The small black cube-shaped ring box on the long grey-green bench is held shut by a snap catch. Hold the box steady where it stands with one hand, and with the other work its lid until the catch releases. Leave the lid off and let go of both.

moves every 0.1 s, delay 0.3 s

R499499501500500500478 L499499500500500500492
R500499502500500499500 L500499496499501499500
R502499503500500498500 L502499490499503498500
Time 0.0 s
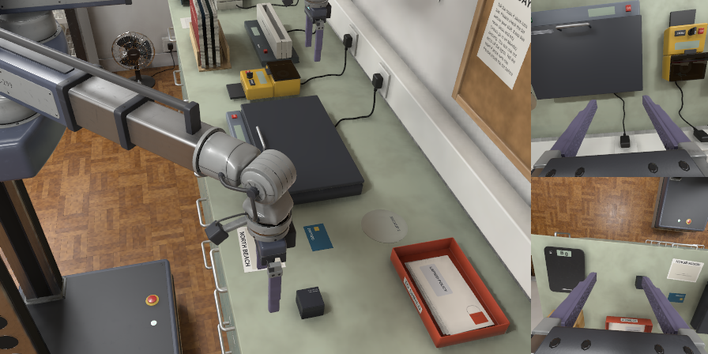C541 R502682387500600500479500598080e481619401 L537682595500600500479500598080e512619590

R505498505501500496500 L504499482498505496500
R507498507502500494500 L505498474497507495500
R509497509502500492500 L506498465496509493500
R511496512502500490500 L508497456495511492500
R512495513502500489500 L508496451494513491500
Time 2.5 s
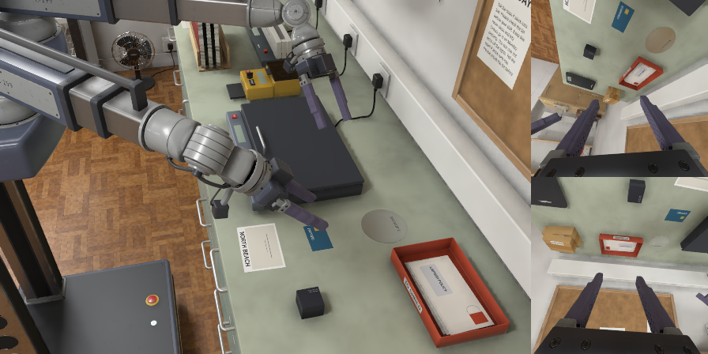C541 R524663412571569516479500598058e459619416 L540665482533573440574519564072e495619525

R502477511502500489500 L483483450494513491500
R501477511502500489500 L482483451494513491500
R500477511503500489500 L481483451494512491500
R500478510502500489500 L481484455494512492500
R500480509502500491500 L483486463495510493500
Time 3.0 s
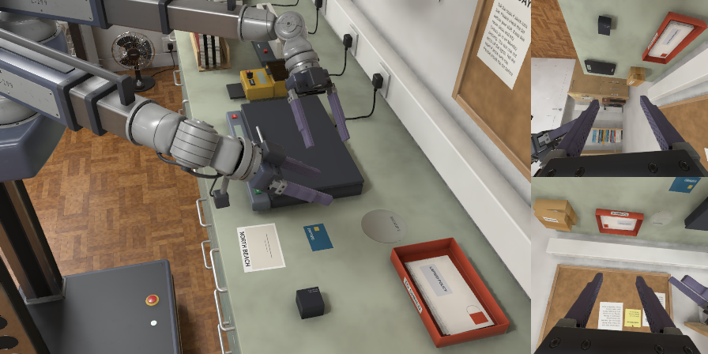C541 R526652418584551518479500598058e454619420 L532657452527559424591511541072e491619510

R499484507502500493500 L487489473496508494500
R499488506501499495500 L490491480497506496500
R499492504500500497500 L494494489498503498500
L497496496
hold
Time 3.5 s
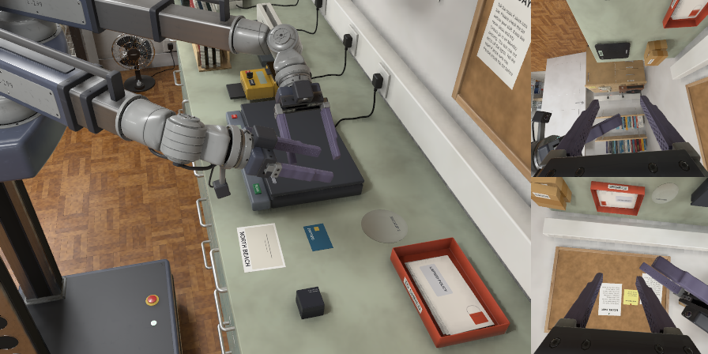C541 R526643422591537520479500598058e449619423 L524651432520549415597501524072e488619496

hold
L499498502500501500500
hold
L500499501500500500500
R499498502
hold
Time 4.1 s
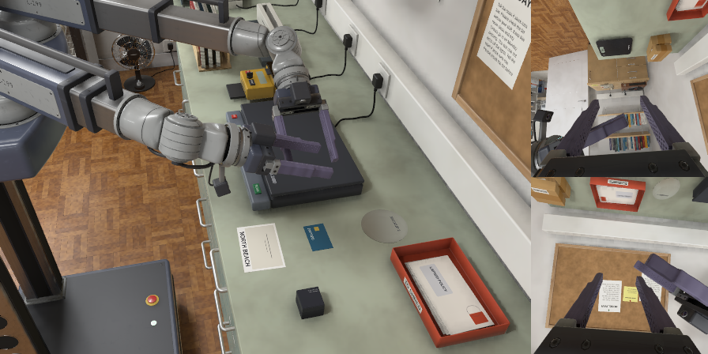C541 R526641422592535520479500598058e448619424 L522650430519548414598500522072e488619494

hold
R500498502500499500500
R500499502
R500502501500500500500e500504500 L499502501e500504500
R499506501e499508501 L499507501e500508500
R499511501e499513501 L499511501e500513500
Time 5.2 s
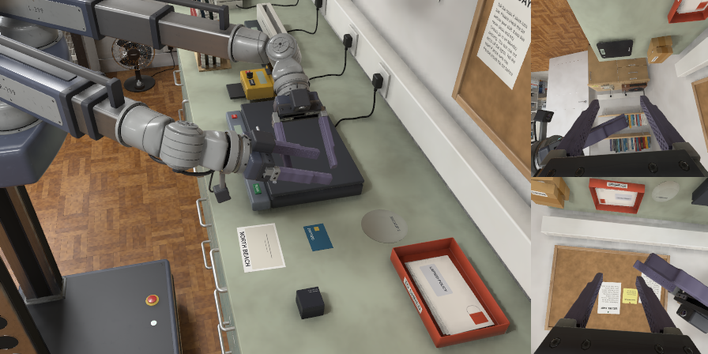C541 R526646422592535520478500598058e448624424 L522654430519548414598500522072e488624494

R499527501e501523500 L500527501e500523498
R499525501e501523500 L500525501e501523499
R500525501e501523500 L499525501e500523499
R500524501e500523500 L499524501e500523500
R500525501e500523500 L500525501e500523500
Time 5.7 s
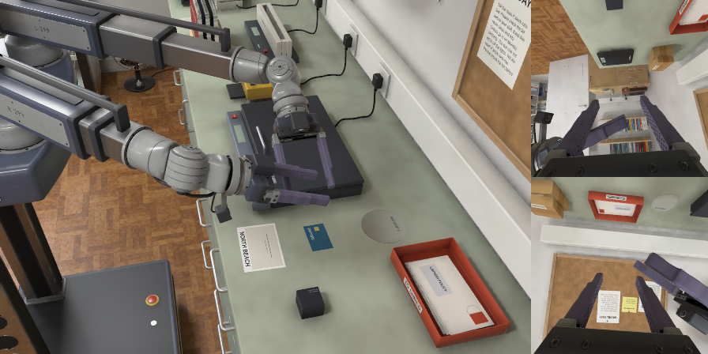C541 R526659422591536520478500598058e448636424 L523667430519549415598500522072e488636494

R499525502e500523500 L500525501e500523500
R499525502e500523500 L499525502e500523500
R499525501e500523500 L499525501e500523500
R500524501e501523500 L500525501e500523500
R500523501e500523500 L500524501e500523500
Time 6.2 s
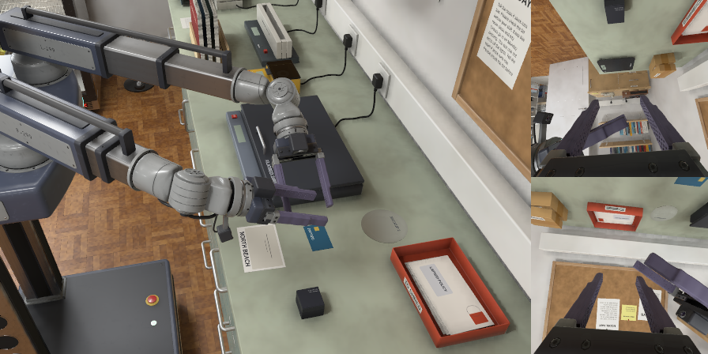C541 R526672422591536520478500598058e449649424 L523680430519550415598500522072e488649494

R500523501e500523500 L500523501e500523500
R499524501e500523500 L499524501e500523500
R499525501e500523500 L499525501e500523500
R500524501e500523500 L499525501e500523500
R500524501e500523500 L500525501e500523500
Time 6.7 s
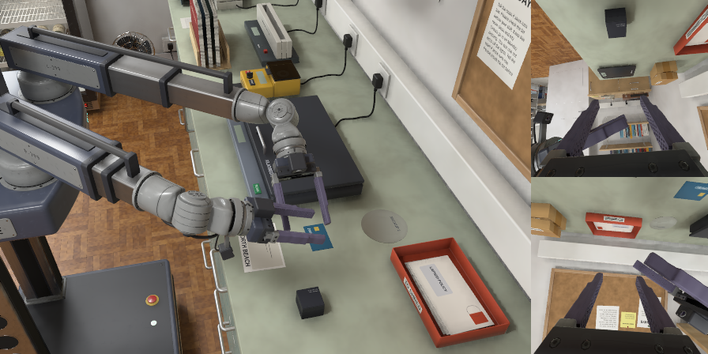C541 R526684422591536520478500598058e448661424 L523692430519549415598500522072e488661494

R500524501e500523500 L500524501e500523500
R499525501e500523500 L500525501e500523500
R499524501e500523500 L500524501e500523500
R499525501e500523500 L499525501e500523500
R500525501e500523500 L499525501e500523500
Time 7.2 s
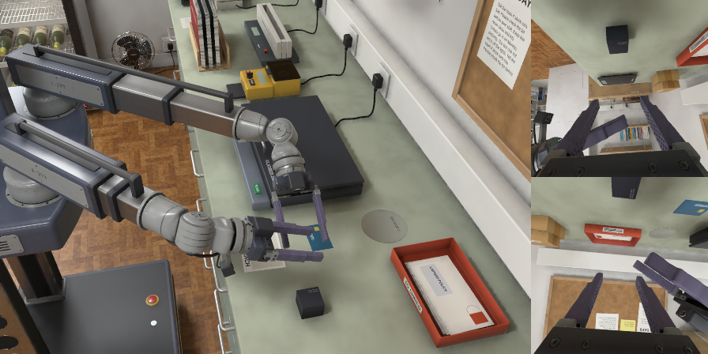C541 R526696422591536520478500598058e449674424 L522705430519550415598500522072e488674494

R500524501e500523500 L499524501e500523500
R500524501e500523500 L500524501e500523500
R499524501e500523500 L500524501e500523500
R499524501e500523500 L500524501e500523500
R500524501e500523500 L500524501e500523500
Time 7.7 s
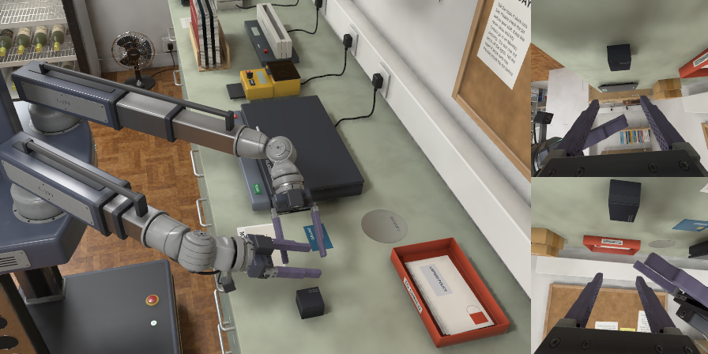C541 R526709422591536520478500598058e449686424 L522717430519550415598500522072e488686494

R500522501e500523500 L500522501e500523501
R500518501e499523500 L500518501e499523502
R499513501e499517500 L499514501e499517502
R499508501e499511500 L499509501e499511501
R500503501e500505500 L499503501e500505500
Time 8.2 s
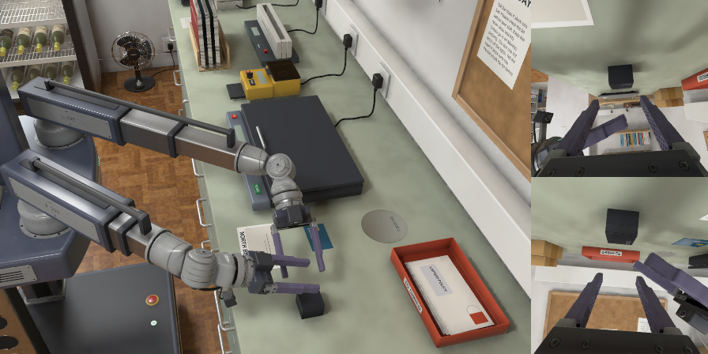C541 R526720422591536520478500598058e448699424 L523728430519549415598500522072e488699494

R500501501
L500499501
hold
hold
R502499501 L502502499501500500500
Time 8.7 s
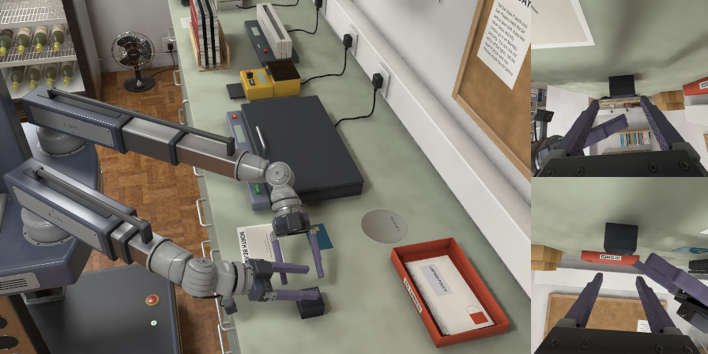C541 R526726422592535520478500598058e448704424 L522734430519548414598500522072e488704494

R505500500 L504506498503500500500
R507506500499500503500 L505513496507500501500
R507511500498500506500 L504518495510500502500
R505513500498500507500 L503518496510500502500
R503513500499500507500 L501516498509500502500
R501511501499500506500 L500512499507500502500
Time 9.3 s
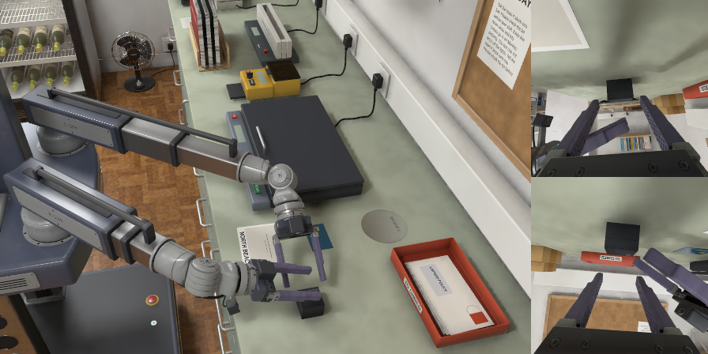C541 R528727422591536520478500598058e450704423 L524737429519553417598500522072e490704492

R500508502499500505500 L500508499505500501500
R500504502 L500504500
L499501501501500500500
hold
hold
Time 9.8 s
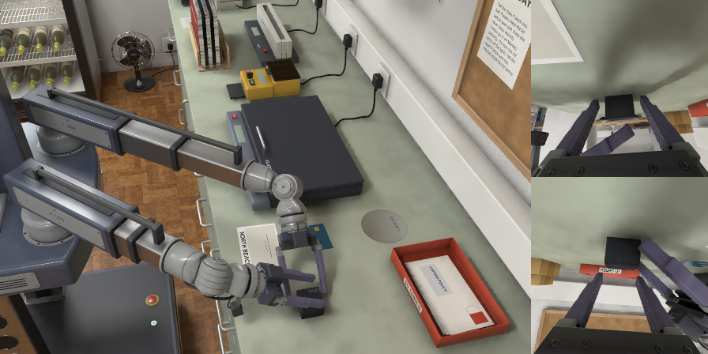C541 R530733422586547519478500598058e455704423 L525745427517565426598500521072e492704485

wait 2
R500502501499500502500 L500499501500500500460
R500505501499500503500 L500498501500500500460
R500507501499500504500 L500498501500500500460
R500507501499500505500 L499498501500500500460
R500506501499500504500 L499499501500500500460
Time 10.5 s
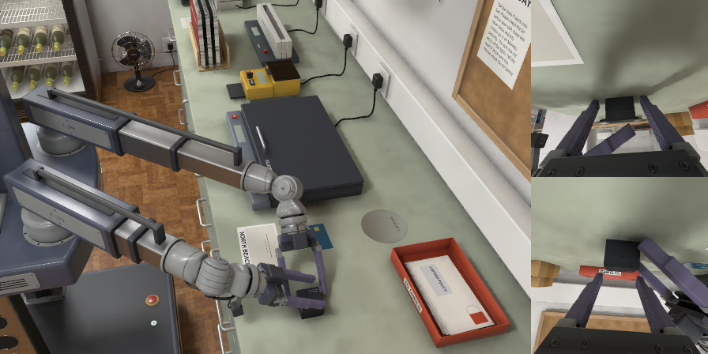C541 R530734422586547519478500598058e455704423 L525745427516566426598500521072e492704485

R500504501499500503500 L500499501500500500460
L500499501500500500490
R500500501 L500499501500500500490
L499499501500500500490
hold
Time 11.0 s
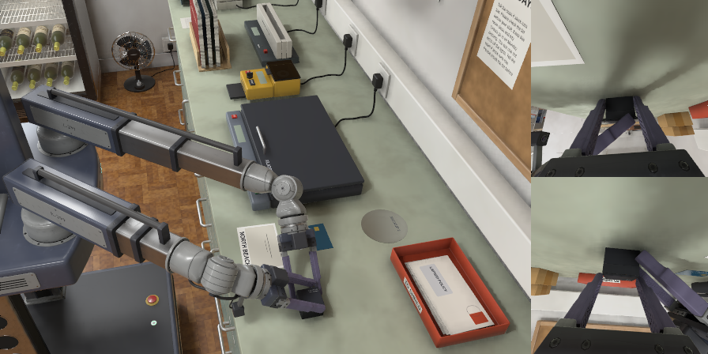C541 R530738422582554518478500598058e457704424 L525745427516566426598499521049e492704485

hold
hold
hold
L500499501
hold
hold
L500498502
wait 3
R499499501500500500460
R499499501500500500460
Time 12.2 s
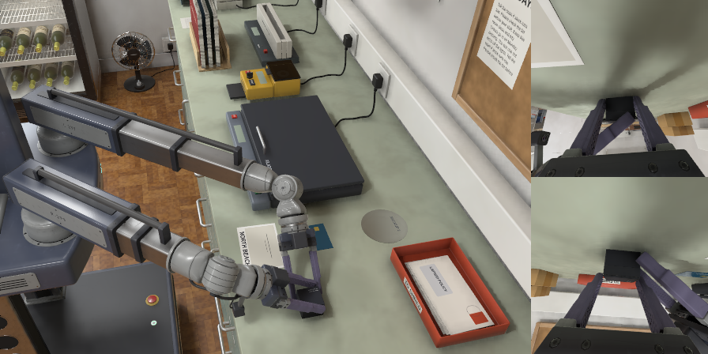C541 R530738422582554518478500598058e458704424 L525745427516565426598500521048e492704485

R499499501500500500460
hold
R500498501500500500460
R500498500499500500490
R500498500500500500490
R500497501500500499490 L499499501
R500496501
R500495501500500498500
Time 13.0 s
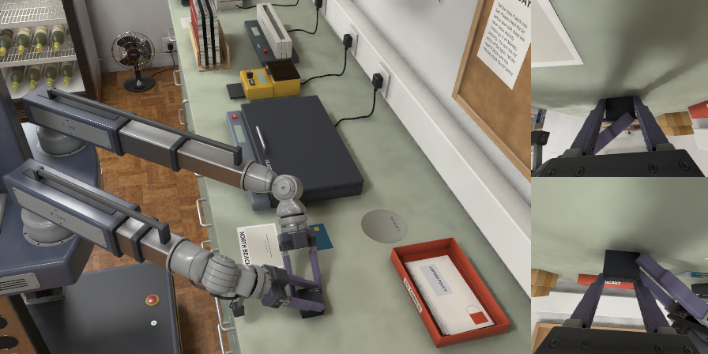C541 R530738422582554518478500598049e457704424 L525745427517565426598500521048e492704485

R500494501500500498500
R499493501501500497500
R499492501501500497500
R499491500501500496500
R499493501
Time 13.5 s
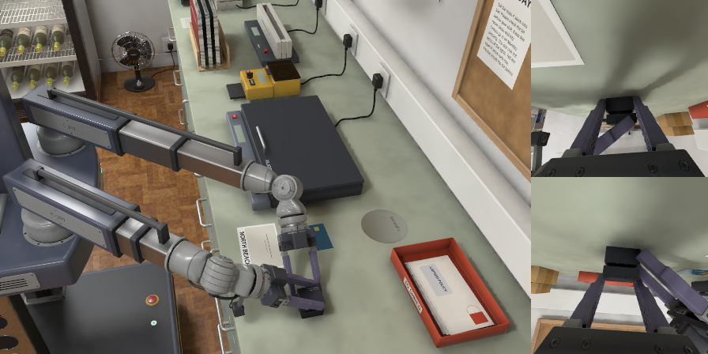C541 R530737422583552518478500598049e457704424 L525745427516565426598500521048e492704485

hold
R500498501
hold
hold
R502498493
R504497483
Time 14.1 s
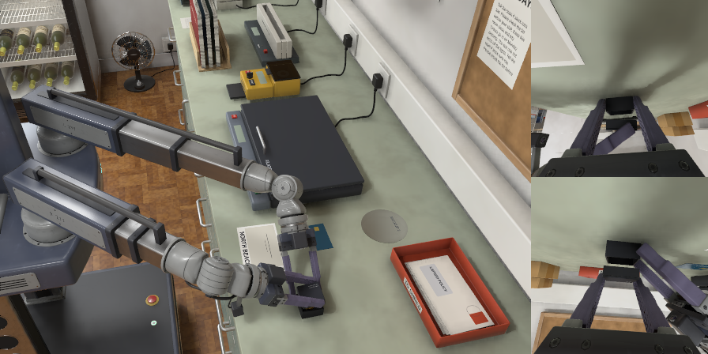C541 R530734422586548519478500598049e455704423 L525745427516566426598500521048e492704485

R506498472
R507500466
R508503467499500502500
R507507471499500504500
R505512480498501507500
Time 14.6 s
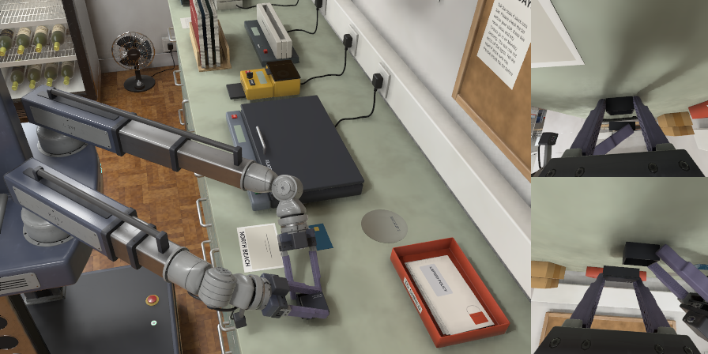C541 R532734415586548519478500598049e457704417 L525745427516566426598500521048e492704485

R503514487498501508500
R501509494498500506500
hold
hold
hold
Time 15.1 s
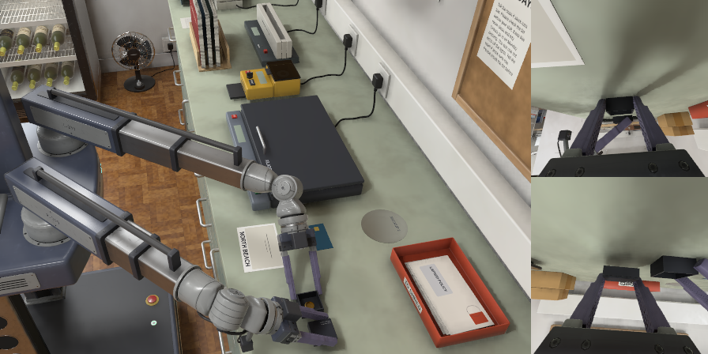C541 R535739402581555518479500598049e464704406 L525745427516565426598500521048e492704485

hold
R500504501499500503500
R500509501499500506500
R500510501499500507500
R500506501499500505500
R500503501
hold
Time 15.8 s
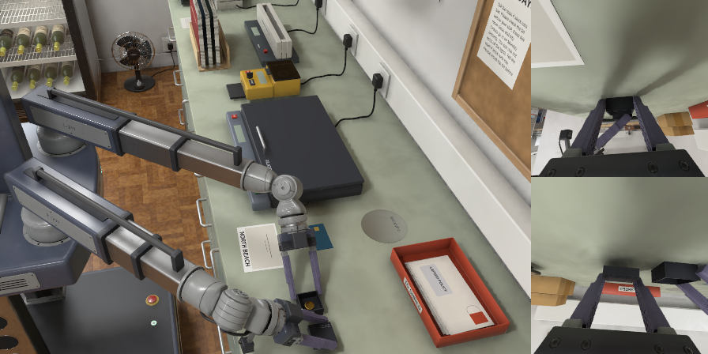C541 R535742402578560517478500598049e466704406 L525745427516565426598500521048e492704485

hold
R500498501500500500517 L500498501500500500528
hold
hold
hold
hold
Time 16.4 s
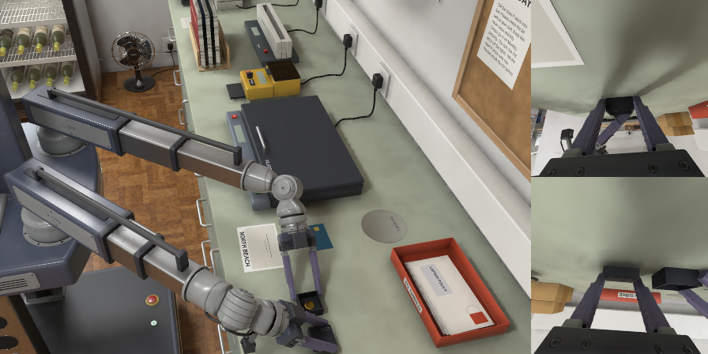C541 R535744402575564517478500598049e468704406 L525745427516565426598500521048e492704485

hold
hold
hold
hold
hold
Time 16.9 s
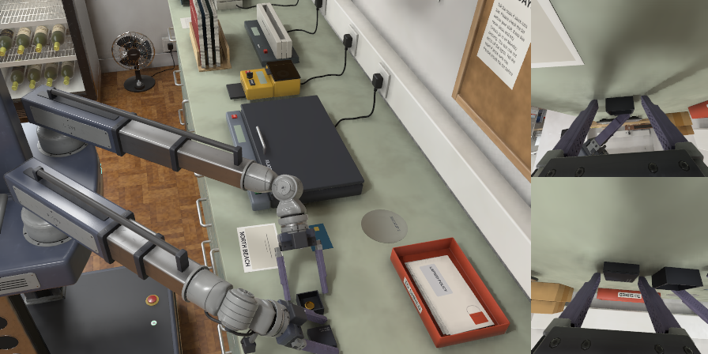C541 R535744402575564517478500598066e468704406 L525745427516565426598500521076e492704485

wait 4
R499497501 L499497500
R499491501e500492500 L499492500e500492499
R500483501e500485500 L500484501e500485499
R500476500e499480500 L500476501e500480501
R500471500e498477500 L500470501e500477502
R499469501e497477500 L499469501e499477502
R499469501e497477500 L499470501e499477502
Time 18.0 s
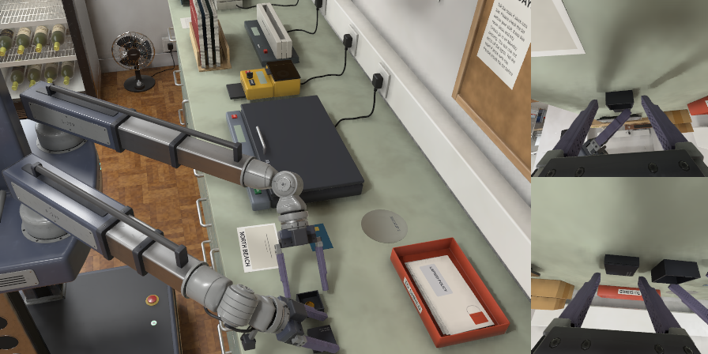C541 R535740402575564517478500598066e468701406 L525741427516566426598500521076e492701485

R499471501e499477500 L500472501e500477501
R500473500e500477500 L500473501e500477500
R500473501e500477500 L500473501e500477500
R500474501e500477500 L499473501e500477500
R499477501e501477501 L499477500e500477498
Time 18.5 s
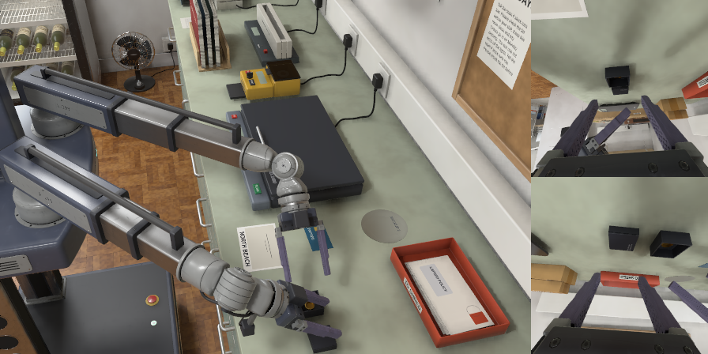C541 R535728402576562517478500598066e467688406 L525729427517564425598500521076e492688486

R499483501e502482501 L499484501e501482497
L500492500
R500498501 L500498501
hold
hold
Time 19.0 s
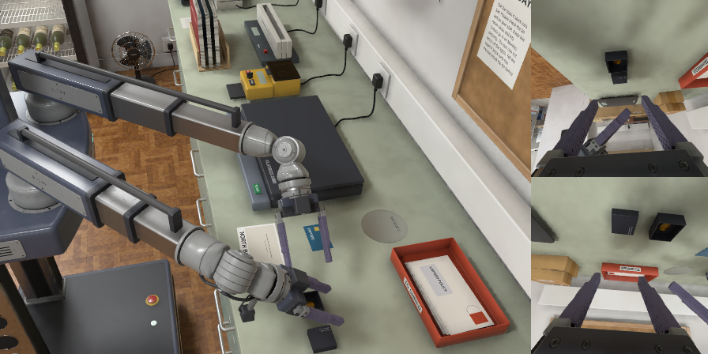C541 R535717402575564517478500598066e468677406 L525718427516566426598499521076e492677485

hold
hold
hold
hold
hold
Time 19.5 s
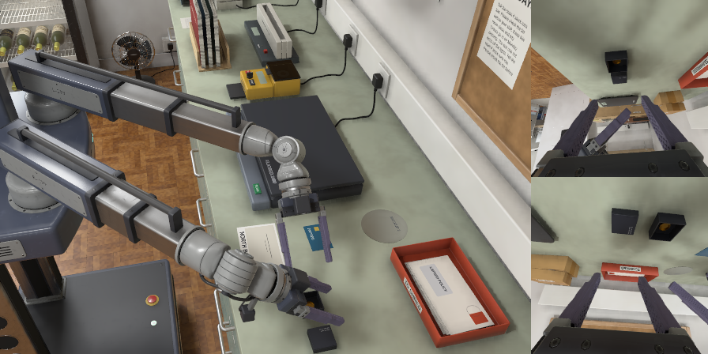C541 R535717402575564517478500598066e468677406 L525718427516566426598500521076e492677485

hold
hold
hold
hold
hold
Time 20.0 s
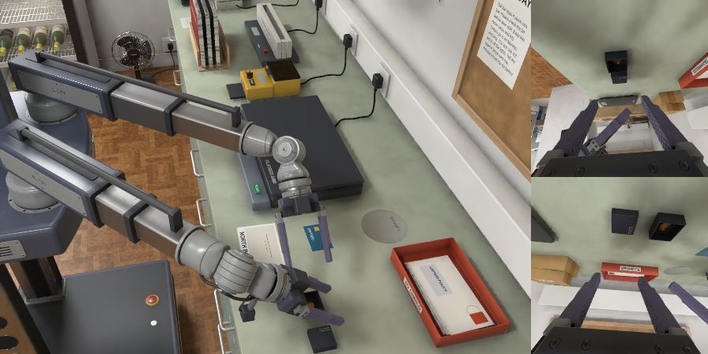C541 R535717402575564517478500598066e468676406 L525718427516566426598500521076e492676485

done
